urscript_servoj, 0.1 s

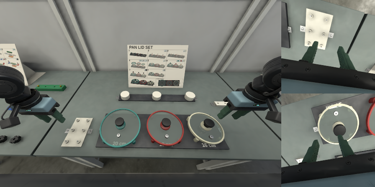R joints 112 77 -79 127 -86 98 -129, 380 -360 157, 1 -1 -100, 2 100 -1, 50. L joints 106 79 -78 126 91 -94 46, 380 370 126, 0 0 -100, 2 100 0, 52. Torso joints 434. Base. Head 0 46. Camera 179 0 496, 70 0 -72, 0 -100 0
servoj([1.9463, 1.3496, -1.3733, 2.2093, -1.4943, 1.7028, -2.2577]) # right
rq_move(139) # right
servoj([1.8451, 1.3759, -1.3659, 2.1923, 1.5921, -1.6441, 0.7985]) # left
rq_move(134) # left
set_torso([0.434])
set_base([0.000, 0.000, 0.0000])
set_head([-0.0014, 0.8018])

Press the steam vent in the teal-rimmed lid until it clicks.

halt
